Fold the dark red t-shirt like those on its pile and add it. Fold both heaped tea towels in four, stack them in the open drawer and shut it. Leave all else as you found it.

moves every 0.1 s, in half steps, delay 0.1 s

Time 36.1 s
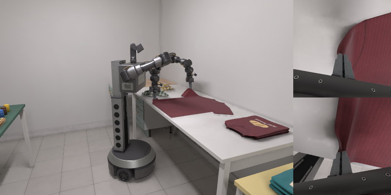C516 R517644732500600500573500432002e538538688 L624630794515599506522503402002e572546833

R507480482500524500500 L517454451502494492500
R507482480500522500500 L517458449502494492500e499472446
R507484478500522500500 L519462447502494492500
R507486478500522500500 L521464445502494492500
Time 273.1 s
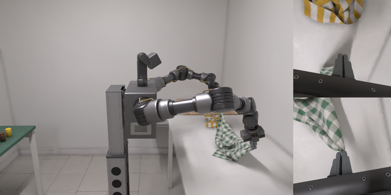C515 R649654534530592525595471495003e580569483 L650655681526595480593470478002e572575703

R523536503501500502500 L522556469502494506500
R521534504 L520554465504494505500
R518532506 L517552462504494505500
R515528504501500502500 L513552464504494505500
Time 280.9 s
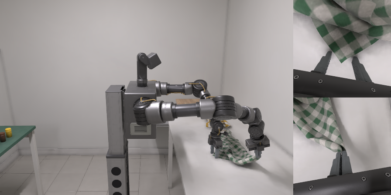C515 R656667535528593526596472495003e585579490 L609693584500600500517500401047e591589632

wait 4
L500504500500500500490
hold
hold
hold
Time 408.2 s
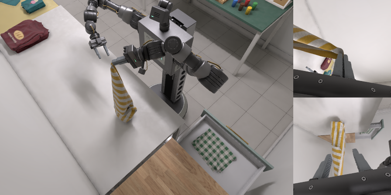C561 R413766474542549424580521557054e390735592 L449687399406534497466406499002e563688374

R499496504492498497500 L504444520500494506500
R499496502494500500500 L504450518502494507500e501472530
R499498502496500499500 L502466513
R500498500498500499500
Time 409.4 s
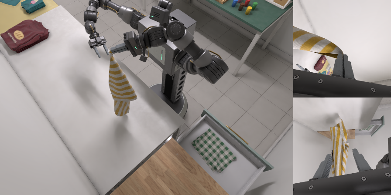C561 R413765475543545421579523556054e391737594 L449675404405530493470405497002e563682380

hold
hold
hold
hold
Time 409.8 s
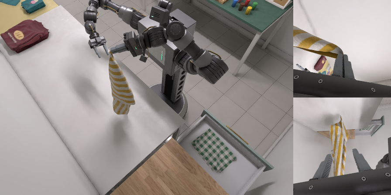C561 R413765475543545421579523556054e391737594 L449675404405530493470405497002e563682380

hold
hold
hold
hold
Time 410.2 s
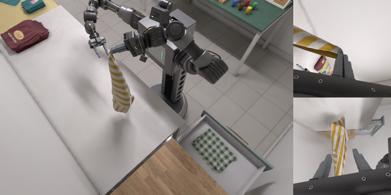C561 R413765475543545421579523556054e391737594 L449675404405530493470405497002e563682380

hold
hold
hold
hold
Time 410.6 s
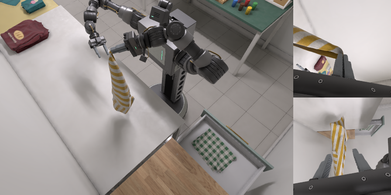C561 R413765475543545421579523556054e391737594 L449675404405530493470405497002e563682380

hold
hold
hold
hold
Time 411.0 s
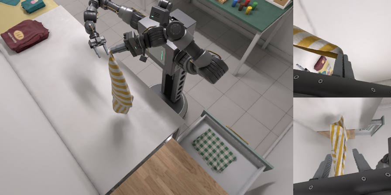C561 R413765475543545421579523556054e391737594 L449675404405530493470405497002e563682380

hold
hold
hold
hold
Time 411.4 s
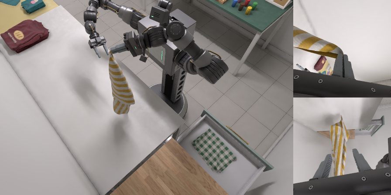C561 R413765475543545421579523556054e391737594 L449675404405530493470405497002e563682380

hold
hold
hold
hold
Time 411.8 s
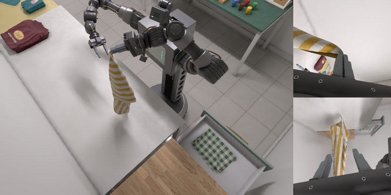C561 R413765475543545421579523556054e391737594 L449675404405530493470405497002e563682380

R498496474496498499500
R494492449495494496497
R493490428496492494500 L501500498
R493490420496492492500e467478423
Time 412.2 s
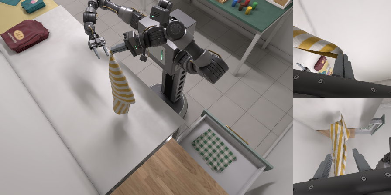C561 R412764469546542422578522558054e387735586 L449675404405530493470404498002e563682380

R495492416494490492500e469480411
R496490412494488492500
R497490408497488491500
R500492407497486491496
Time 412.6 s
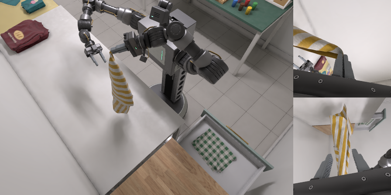C561 R411763454553538424575520562051e382732573 L449675404405530493470405497002e563682380

R501494403499484489500
R505494405499484489500
R507494405501482490500
R509496410502482488497
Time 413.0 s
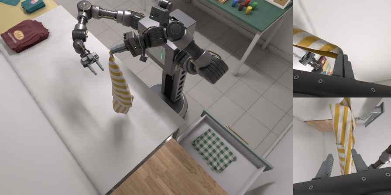C561 R411761433565533431569515571047e378733545 L449675403405530493470405497002e563682380

R510496413503480486500
R511496417503480484500
R512496422503480484500
R512498426503480486500
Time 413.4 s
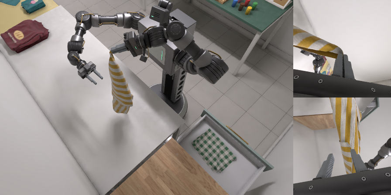C561 R413760418575528441560508580044e379736527 L449675404405530493470405497002e563682380

R513498435503482486500
R512500445504484489497
R509500467503490492497
R504500487501496496497
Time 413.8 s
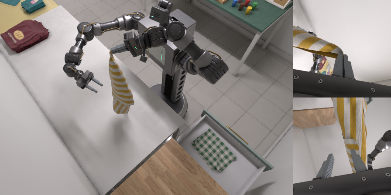C561 R415760404585522452549501587044e384741507 L449675403405530493470405497002e563682380

R500498500
hold
hold
hold
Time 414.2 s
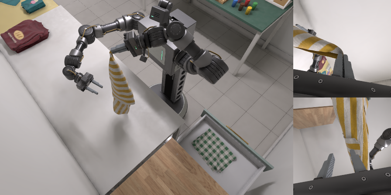C561 R415760403586521454548500588041e386742504 L449675404405530493470405497002e563682380

hold
hold
hold
hold
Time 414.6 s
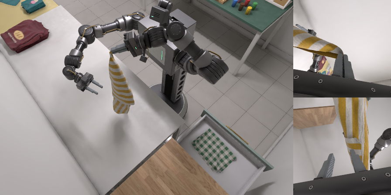C561 R416760402586521453548500588041e385742504 L449675403405530493470405497002e563682380

hold
hold
hold
hold
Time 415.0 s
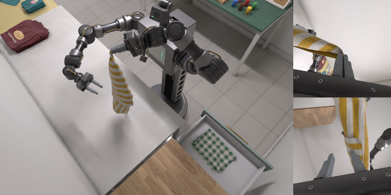C561 R415760403586521453548500588041e385742504 L449675403405530493470405497002e563682380

hold
hold
hold
hold
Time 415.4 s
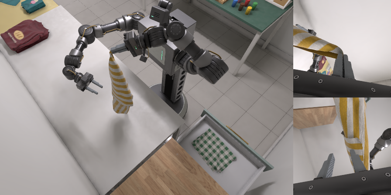C561 R415760403586521453548500588041e385742504 L449675404405530493470405497002e563682380

R499502508498506499500
R499506516498512499497
R501506523499518497500
R506506525499518497500e475506561
R513508525499520497500e477506562
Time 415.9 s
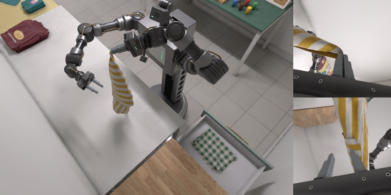C561 R416761406582519446555500583038e381744513 L449675404405530493470405497002e563682380

R517508525497520497496e479508563
R522508522497522497500e485508558
R526510522497522497500e487510552 Le499506504
R533506522499520497500
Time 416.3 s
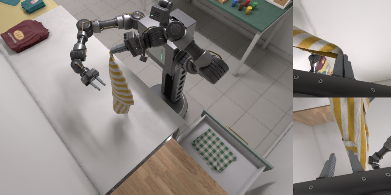C561 R419763410573517434567500574034e378746525 L450676403405530493470405497002e563683380

R535502520497518497496
R539508517499516497500
R536506512499514497500
R523504506498508499500
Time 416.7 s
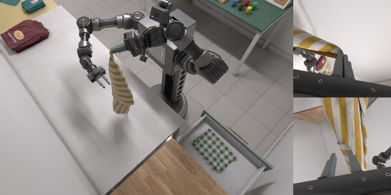C561 R426764414565515425576500565030e377747531 L449675404405530493470405497002e563682380

hold
hold
hold
hold
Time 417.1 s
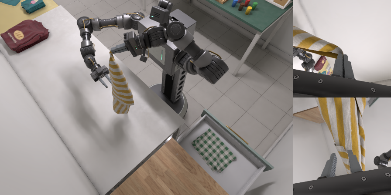C561 R428765414563514424577500564030e377748532 L449675404405530493470405497002e563682380

hold
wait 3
R507500498
R515500494
R523502489
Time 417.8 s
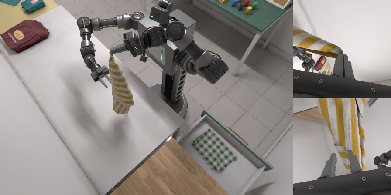C561 R429765414563514424577500564030e377748531 L449675404405530493470405497002e563682380

R527504484
R526504479
R522504478
R517504480
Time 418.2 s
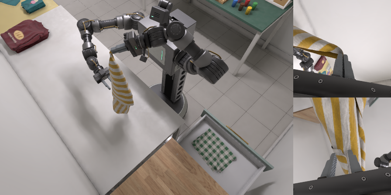C561 R434765410563514424577500564030e378749526 L449675403405530493470405497002e563682380

R512502483
hold
R503500497
hold
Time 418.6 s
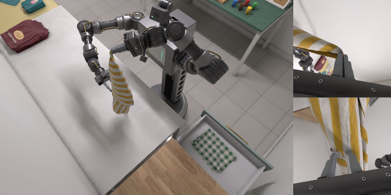C561 R436766407563514424577500564030e378749523 L449675404405530493470405497002e563682380

hold
hold
hold
hold
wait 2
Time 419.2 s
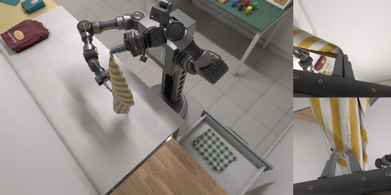C561 R436766408563514424577500564030e378749523 L449675404405530493470405497002e563682380

hold
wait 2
R498500499500506500497
R496500499500512500493
R497500497500518500500
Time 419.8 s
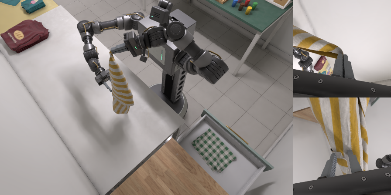C561 R435766407560514421579500561023e378750524 L449675403405530493470405497002e563682380

R499500496500522500496e497496508
R499500496500524500500
R500500494500522500497
R502500494500520500500
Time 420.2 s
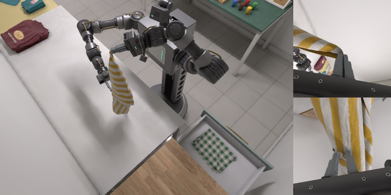C561 R435766406548514413588500548016e378749525 L449675404405530493470404497002e563682379

R504498495500516500500
R501500496500510500500
R501500498
hold
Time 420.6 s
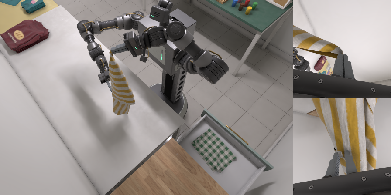C561 R436766406541514410591500541016e378750524 L449675404405530493470405497002e563682379

hold
hold
hold
hold
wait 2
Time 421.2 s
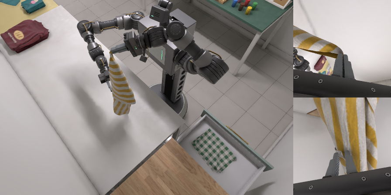C561 R436766406541514410591500541016e378750524 L449675404405530493470405497002e563682379

hold
hold
hold
hold
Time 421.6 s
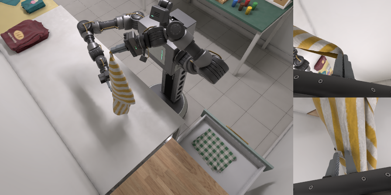C561 R436766406541514410591500541016e378750524 L449675404405530493470405497002e563682379

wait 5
R500500500500500500495
R500500500500500500492
R501500498
R501500498500500500492
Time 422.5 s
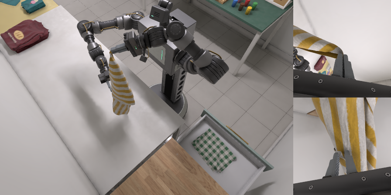C561 R435766405541514410591500541009e378750524 L449675404405530493470405497002e563682379

R501500498500500500495
R501500498
hold
hold
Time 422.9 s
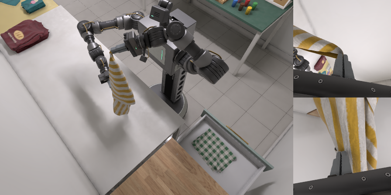C561 R436766405541514410591500541002e378750523 L449675404405530493470405497002e563682379

hold
hold
hold
hold
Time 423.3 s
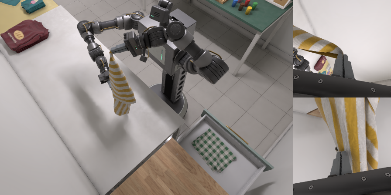C561 R436766405541514410591500541002e378750523 L449675404405530493470405497002e563682379

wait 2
R491494508501500503500 L503500499494504500500
R483488518503500505500 L506500496485508499500
R479482525503500505500 L508500494482510498500
R481482525504500506500e497466528 L509500497480512497500
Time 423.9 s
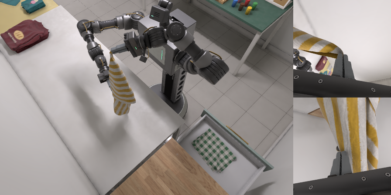C561 R434765406541515410591501541002e378748525 L450675403405530495470405502002e564683379

R479482525504500508500 L509500497480512497500
R477480526504500508500 L509500497479514499500
R477478526504500508500 L509500497477514499500
R478478528506500508500 L509502497475514498500
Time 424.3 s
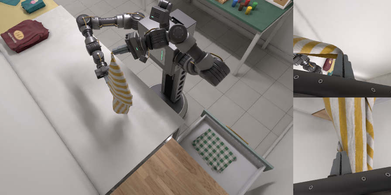C561 R429761412540520410591504541002e377741533 L452675402405531499470407520002e566685378

R478476528506498508500 L512504496475514498500
R475474530506498508500 L514504496475516498500
R475474530505498510500 L514504496473516497500
R475472532505500510500 L514504496473516497500
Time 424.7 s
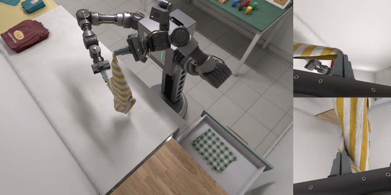C561 R425757417539525411590507542002e377736538 L454676401405532503471411536002e567687376

R475472532505500510500e505464535 L514504496472516497500
R475470532505498510500e507462536 L514504496472518497500
R476468532505498510500 L516504497470518496500
R476466534505498510500 L516506497470518496500
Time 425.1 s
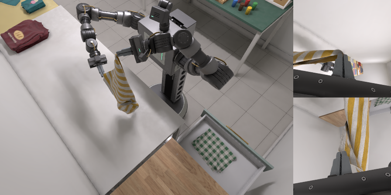C561 R419751424538531413589513543002e379728547 L457677401407535508476422558002e570688375

R479464537507498511500 L518506498468518495500
R480462542507498511500 L518508498468520495500
R484460547507498511500 L520510498468520495500e518502502
R486458548505496510500 L522512499470520496500e518502502
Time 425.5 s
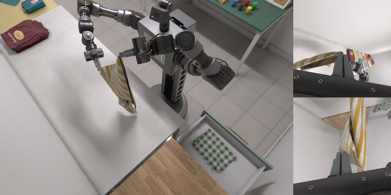C561 R415743432537537415588517545002e381722555 L460679400409540512483438576002e572689376

R490458549505496510500 L522514499470522496500e517504499
R492456550507496511500 L521514501469524498500
R495456551507496511500 L521516501469524498500
R495456551507496511500 L523516501471524499500e503514491
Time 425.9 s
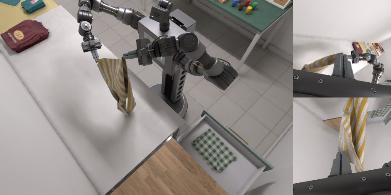C561 R413735442536543417585521548002e384717563 L464681400412544516495456590002e576690375

R500458549507496511500 L523516501472524497500e501514490
R501458547507496511500 L520516503472524497500
R503460541507496511500 L520516504473524499500
R504460539507498511500 L519516506475524500500
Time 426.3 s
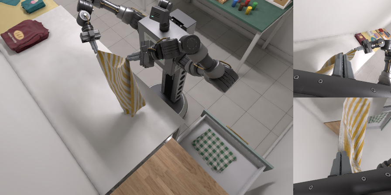C561 R413727452535550420582525551002e388712569 L469685400415549521509474596002e576692374

R507462536509498511500e524464517 L519516506475524500500
R507464534509496510500e523464514 L519516506475524500500
R508466532509496510500 L519518506475524500500
R507466530508496509500 L519518506475526498500
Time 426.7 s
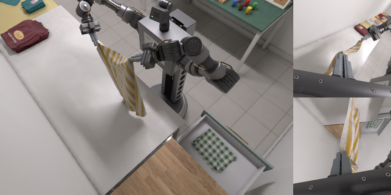C561 R414719459533556424579527554002e392705573 L472688401419553526526491596002e578693373

R509468530508498509500 L516520508477526499500
R509468528508498509500 L516518510479524499500
R511468529508496509500 L516520510479524499500e496508492
R512470527508496509500 L518518508479524499500e496508492
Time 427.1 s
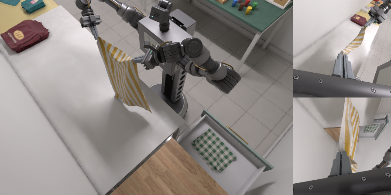C561 R416713465530562428577529557002e396700574 L476692403424558531542506591002e579694373

R510472527508498507500 L516518508481524500500
R511474525508498507500 L516518510481522500500
R513474523508498507500 L516518510483522501500
R514476522508496507500 L516516510483522501500
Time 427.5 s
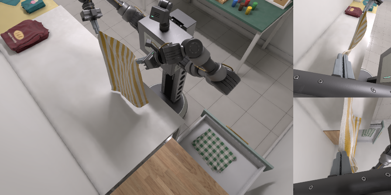C561 R418708469529567431575529560002e399696574 L478695404429561534554516583002e579695372

R514478520506498506500 L516516510485522499500
R513478517506498506500 L513518511485520499500
R513480517506498506500 L511518510487518500500
R513482517506498506500 L511514510489518501500
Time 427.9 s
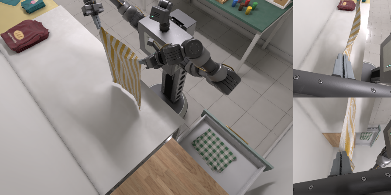C561 R421703474526572436572530563002e405690574 L482699406435566538566526570002e579695372

R509488511 L509508505493512502500
hold
hold
hold
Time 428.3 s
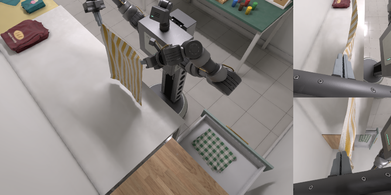C561 R423701476525574437571530564002e406688574 L483701407436567539571529565002e580696372

R500500500
hold
hold
hold
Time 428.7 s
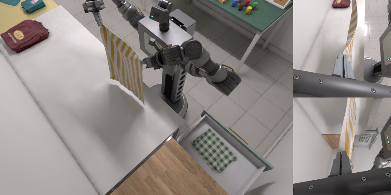C561 R423701476525574437571530564002e406688574 L483701407437567539571529565002e580696372

hold
hold
hold
hold
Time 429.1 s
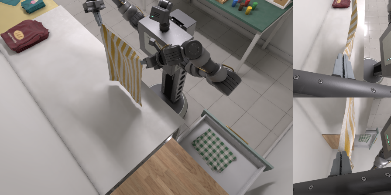C561 R423701476525574437571530564002e406688574 L483701407437567539570529565002e580696372

hold
hold
hold
hold
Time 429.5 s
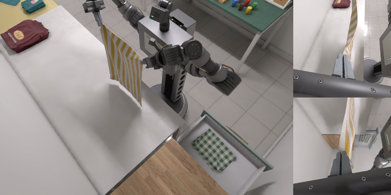C561 R423701476525574437571530564002e406688574 L483701407437567539570529565002e580696372

hold
hold
hold
hold
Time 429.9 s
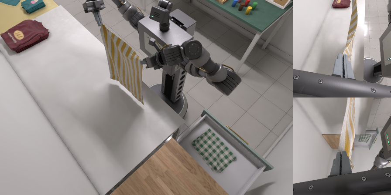C561 R423701476525574437571530564002e406688574 L483701407437567539570529565002e580696372

hold
hold
hold
hold
